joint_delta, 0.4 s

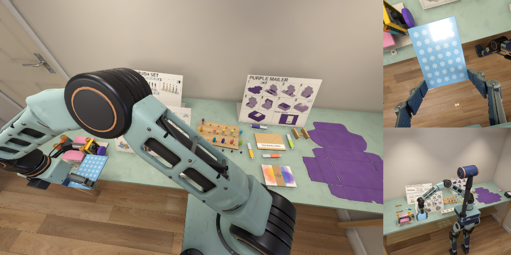R joints -64 52 33 76 -29 61 101, 104 594 179, 0 -1 -100, -1 -100 1, 99. Torso joints 426. Base. Head 6 53. Camera -6 143 754, 60 6 -80, 11 -99 0

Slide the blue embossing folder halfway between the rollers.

R489554478510474432516492 T501
